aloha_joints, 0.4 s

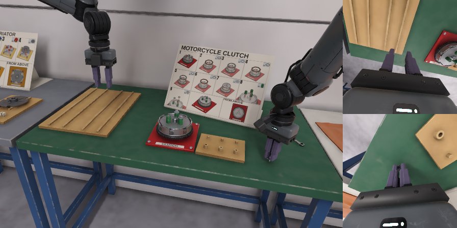R joints -38 33 -10 84 -23 -36 82, 90 -388 32, 0 0 -100, 63 78 0, 9. L joints 7 51 -65 115 -53 -57 -54, 181 212 177, 0 0 -100, 8 -100 0, 32. Torso joints 756. Base. Camera -579 -187 488, 87 17 -46, 20 -98 3
[0.126, 0.889, -1.133, 1.999, -0.928, -0.994, -0.950, 0.34, -0.659, 0.580, -0.181, 1.462, -0.397, -0.623, 1.437, 0.09, 0.756, 0.000, 0.000, 0.000]

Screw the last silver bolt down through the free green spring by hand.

[0.126, 0.890, -1.132, 1.999, -0.929, -0.993, -0.950, 0.34, -0.745, 0.717, -0.257, 1.779, -0.422, -0.780, 1.298, 0.00, 0.757, 0.000, 0.000, 0.000]
